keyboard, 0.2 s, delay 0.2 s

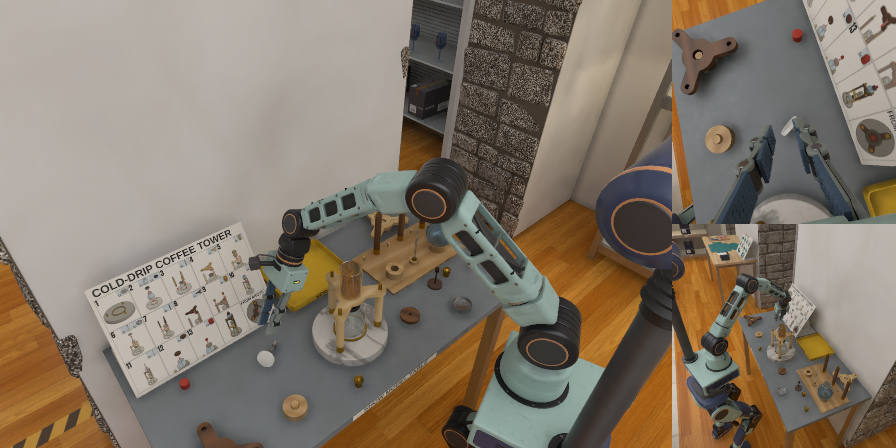R -174 927 782, -33 91 -25, -60 0 80, 27. Base. Camera 1846, 0 62 78, 100 1 0

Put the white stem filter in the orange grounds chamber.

> a2 f14 w4 k2 q8 j1 z7
